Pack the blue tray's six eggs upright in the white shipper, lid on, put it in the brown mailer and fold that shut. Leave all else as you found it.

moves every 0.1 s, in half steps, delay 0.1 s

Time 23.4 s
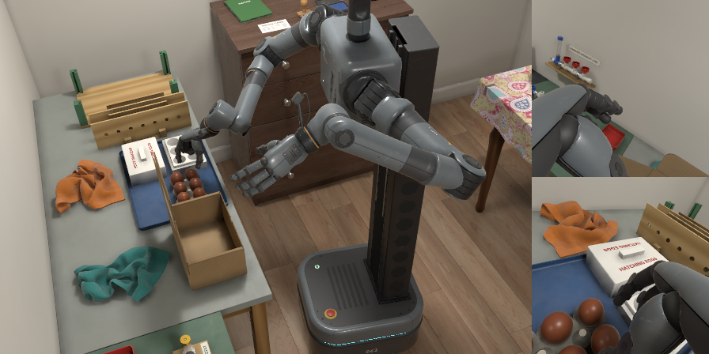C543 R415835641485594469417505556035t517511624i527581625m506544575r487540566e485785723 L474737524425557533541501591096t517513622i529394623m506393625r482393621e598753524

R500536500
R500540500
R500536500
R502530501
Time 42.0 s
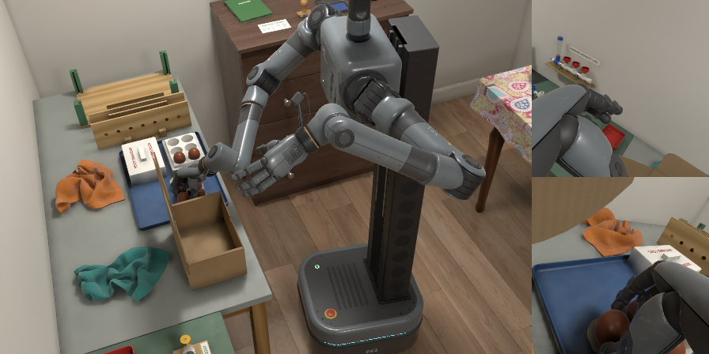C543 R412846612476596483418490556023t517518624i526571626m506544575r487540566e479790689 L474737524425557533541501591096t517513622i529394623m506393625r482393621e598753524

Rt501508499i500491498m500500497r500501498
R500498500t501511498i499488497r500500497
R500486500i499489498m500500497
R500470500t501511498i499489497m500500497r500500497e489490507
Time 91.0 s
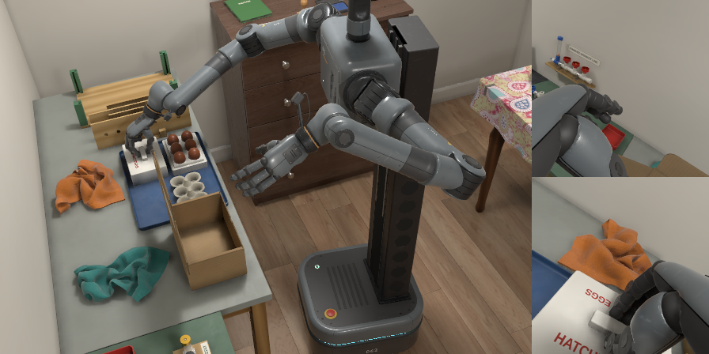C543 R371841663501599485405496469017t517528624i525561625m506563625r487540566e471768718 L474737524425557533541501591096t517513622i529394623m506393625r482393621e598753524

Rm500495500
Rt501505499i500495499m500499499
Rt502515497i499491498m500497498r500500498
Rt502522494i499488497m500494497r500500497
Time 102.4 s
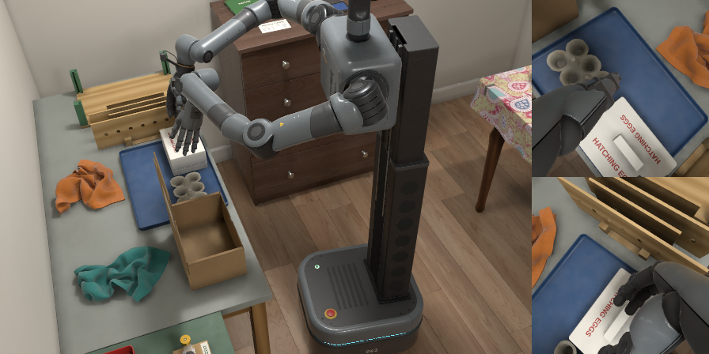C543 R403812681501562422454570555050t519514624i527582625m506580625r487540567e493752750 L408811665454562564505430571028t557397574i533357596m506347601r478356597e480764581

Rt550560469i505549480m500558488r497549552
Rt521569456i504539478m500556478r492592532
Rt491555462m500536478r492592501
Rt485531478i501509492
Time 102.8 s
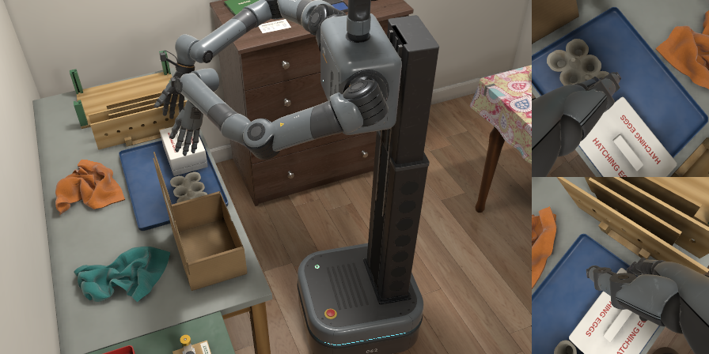C543 R403812681501562422454570555041t576581589i532634605m506643612r482604620e493752750 L408811665454562564505430571028t557397574i533357596m506347601r478356597e480764581

Ri501506494m500506493
Rt496504498i501505495r499508491
R500506500t495503498 L499506504
R497520500t496503499 L495518512
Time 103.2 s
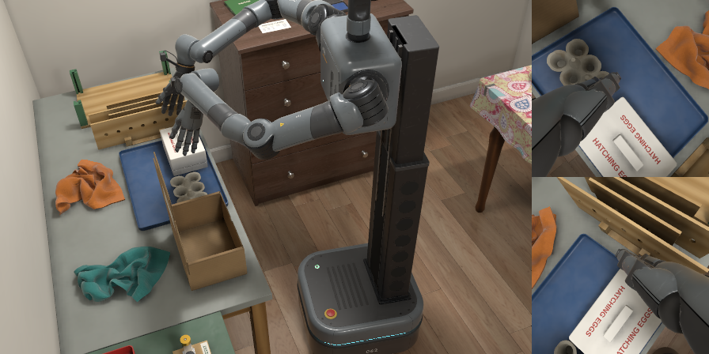C543 R403812681501562422454570555029t562601575i533642597m506653601r478642599e493752750 L408811665454562564505430571028t557397574i533357596m506347601r478356597e480764581

R496536499500498500500t499501499 L493536515500498500500
R496550499t498501500r500501500 L492554516
R498560499 L495564512e505508522
R500560497t499500500 L498564506e504508517
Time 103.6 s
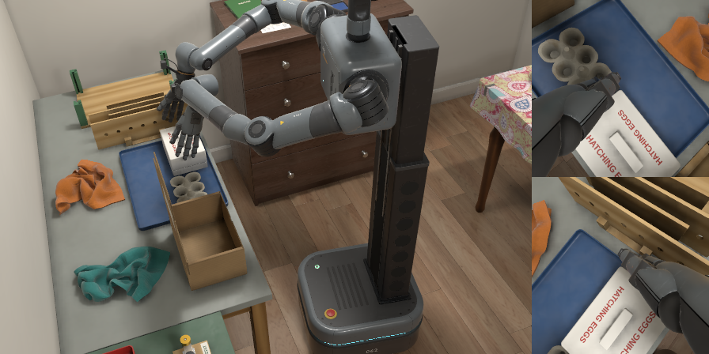C543 R402821681502562422453570554028t559603574i533643597m506653601r478645596e493756749 L407820668454562563504430571028t557397574i533357596m506347601r478356597e481766586

R501554498t499500500 L500556500
R501540498 L501544498
R502524494 L502530501
R505512491 L500518500
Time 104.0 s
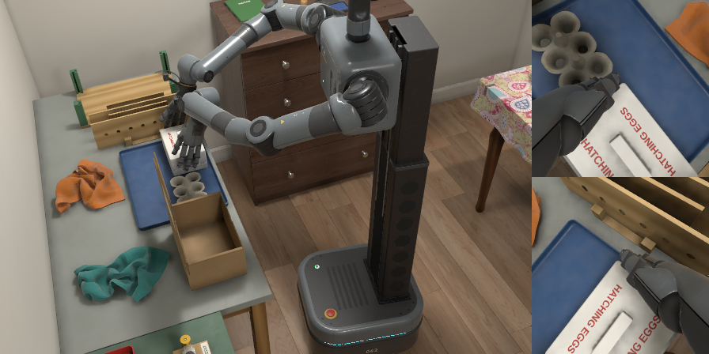C543 R403831680502562422453570554028t558603574i533643597m506653601r478644597e492762747 L406832669453562563504430571028t557397574i533357596m506347601r478356597e482768589

R505506488500500500500e497498497 L500512500
R506504487 L502512501
R503508490 L502512501
R501518496497500500500r500500499 L500508500504502501500
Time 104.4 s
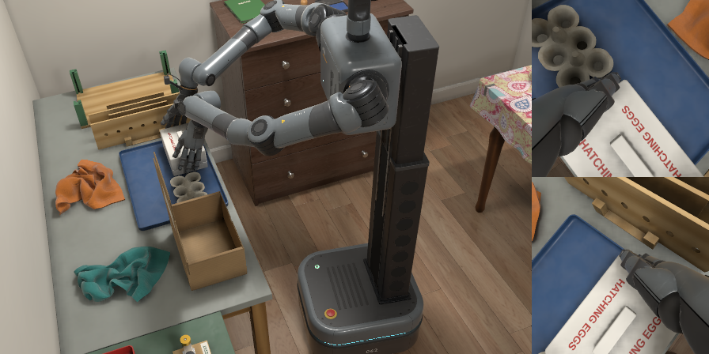C543 R403833678502562422453570554028t558603574i533643596m506653601r478645597e492762746 L406835669453562563504430571028t557397574i533357596m506347601r478356597e483769590

R501516498491498498500 L500504503509502502500
R504506498488496495500r500499500 L501498506510504503500
R505496494487494494500r500499501 L501494508512506505500
R506496492485494496500r500500501 L501494508513506506500
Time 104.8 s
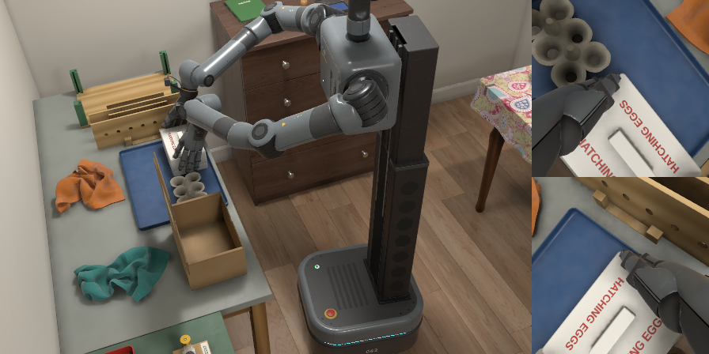C543 R404835678504558418454574549029t558603574i533644595m506653600r478645595e492764746 L406835670454557568507426567029t557397574i533356595m506347601r478356596e484771589

R506496492488494495500m500499502r500500501 L501494508512504505500i500502502
R505498491493496496500i500497504m500498503r500498503 Lm500501501
Rm500497504r500496505 Li500503504m500501501
Ri499496505m500496505 L498498509504502501500i500503504m500502502
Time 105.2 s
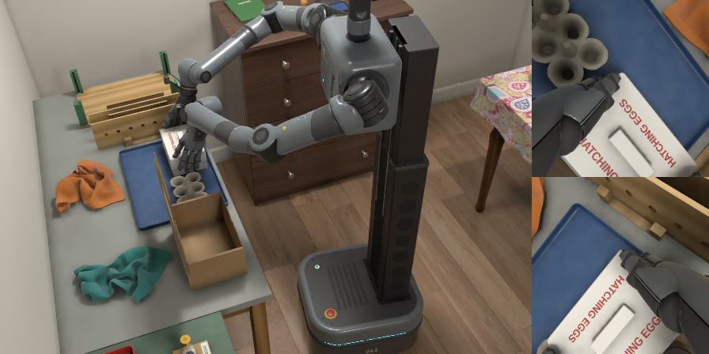C543 R404834678507554416453576545031t558603574i534646592m506656598r478648593e492764746 L407835671454553571509423563030t557397574i534355594m506345599r478354594e484772586

Ri499495506m500495505r501495506 Li499504505m500503503
R505502488i499495506m500495505r501495506 L499498507m500504504r500503504
R505496488i499494507r501494507 L499492507m500504505
R504482485i499494507m500496505r501494507 L499478510i499505506m500503504r500503505
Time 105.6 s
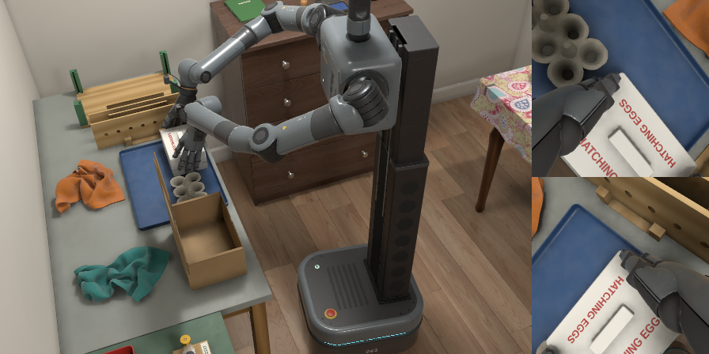C543 R404834678507554416454576545030t558603574i534645594m506654599r478646594e492764746 L406835670454553571509423564030t557397574i534355594m506345599r478353594e484772586

R504460485i499494507m500496505r501494507 L500458513r501505506
R506438487i499494507m500496505r501494507 L501436514i499506507m500505506
R507422485i499493507m500495506 L501420514r501506507
R506414484i499493507r501493507 L501410514i499506507m500505506
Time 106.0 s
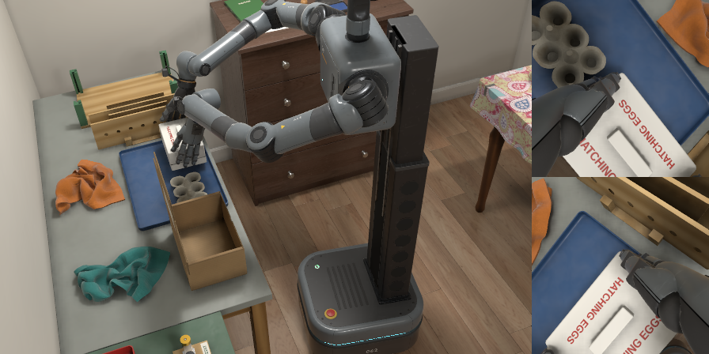C543 R404824678507554416454576545029t558603574i533644595m506654600r478645596e493760748 L406825670454554571509424564030t557397574i534356595m506345599r478353594e482769584

R504410483i499493507r501494507 L503406513i499506507m500506506r501507508e489474488
R507408480i499493507m500495505r501493507 L501406508i499507507e489474488
R511416465i499493508 L505412497m500506506r501507508e492476475
R518426442 L512422473i499507507r501507508e496482455
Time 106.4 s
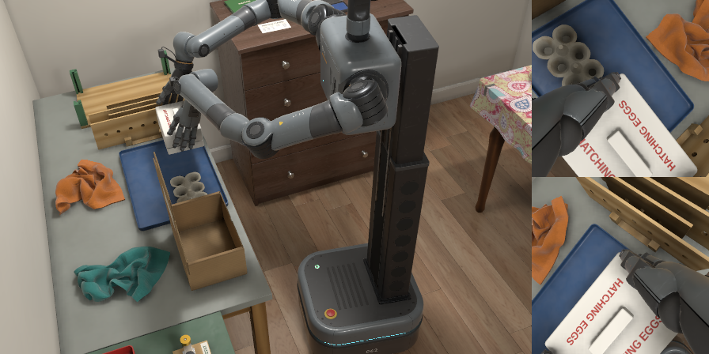C543 R404805678507555416454576546028t558603574i533643596m506653601r478645597e493752750 L406806669454554570509424564029t557397574i533357596m506347601r478354595e480763580

R522446417491498498500 L517442449m500506507r501507508e504494433
R526472397e474506481 L522468430e514506418
R530490387 L524486421i499507507e523512413
R530496387 L523492420i499507508e531512414
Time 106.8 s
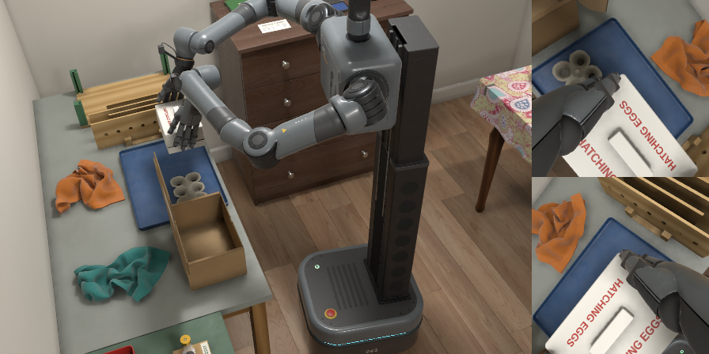C543 R408797663506555416454576546028t558603574i533643597m506653602r478644596e490750749 L411797654454554570509424564028t557397574i533357596m506347601r478355596e480760566

R531498388 L524494421e538516417
R533498389r501493507 L524494421i499507508
R534496388 L524496421
R532496386m500496505 L526496420
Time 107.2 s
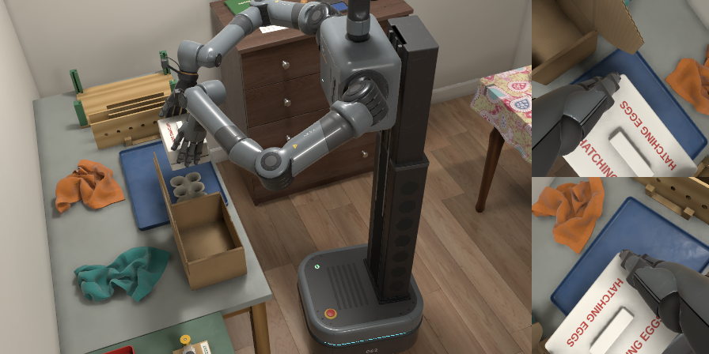C543 R413797642507555416454576546028t558603574i533643596m506653601r478644596e482754741 L416797633454554570508424564028t557397574i533357596m506347601r478355596e488762547

R532496386r501493508 L523494420i499507507
R532498386 L523496420
R533498389 L524496421
R533496389i499493507m500496504e466518432 L523494423
